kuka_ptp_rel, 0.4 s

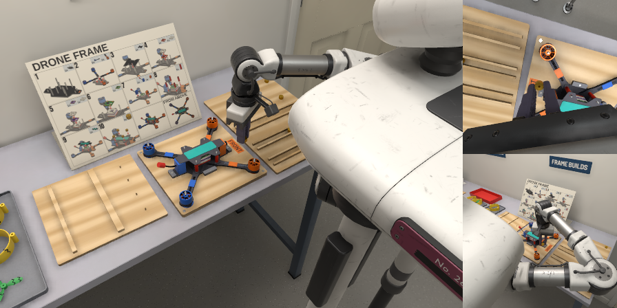R joints 66 95 -76 133 -77 97 -140, 580 6 94, 0 -1 -100, -47 88 -1, 15. Torso joints 596. Base. Camera -48 486 800, 58 -41 -70, -56 -83 2

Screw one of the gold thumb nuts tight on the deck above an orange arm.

PTP_REL {A1 -11.62, A2 0.45, A3 -2.08, A4 -3.78, A5 -1.57, A6 -0.71, A7 -6.02}
GRIP(9.0)
